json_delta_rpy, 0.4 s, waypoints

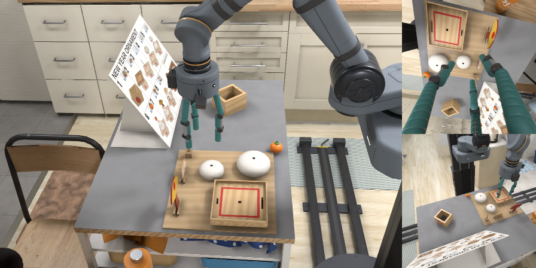R 563 63 184, 0 1 -100, 60 80 1, 74. Camera 437 951 892, 11 -78 -62, -99 -10 -5

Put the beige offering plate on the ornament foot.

{"arm": {"position": {"x": -13.6, "y": 33.0, "z": -38.0}, "rotation": {"roll": 0.0, "pitch": 0.2, "yaw": -25.7}, "grip": 0.34}}
